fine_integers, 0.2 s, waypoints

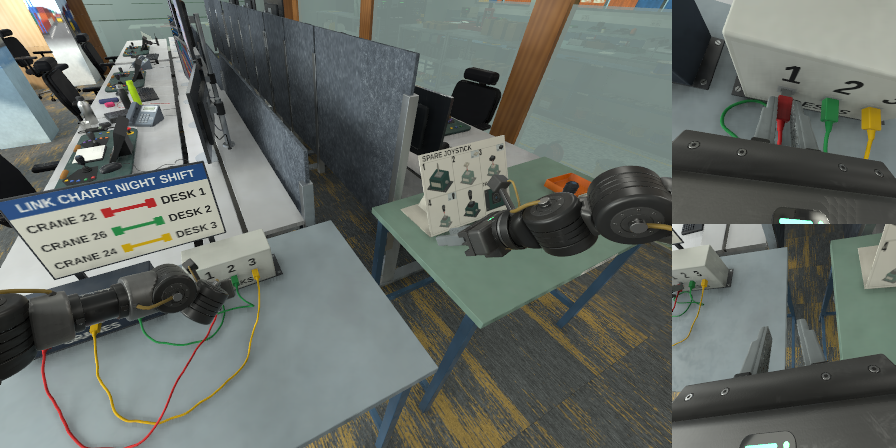R 563 -293 1159, 64 38 -67, 50 -86 0, 33. L 662 285 919, 69 25 -68, 34 -94 0, 17. Base. Camera 135 -8 1573, 76 -7 -64, -10 -100 0
56336,-29317,115853,-25975,-6965,-11543,3292,66213,28455,91895,-27180,-4684,-11862,1693,0,0,0

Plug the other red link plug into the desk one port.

56363,-29282,115840,-25978,-6967,-11538,3292,67180,28810,91889,-27188,-4684,-11851,0,-2,2,1
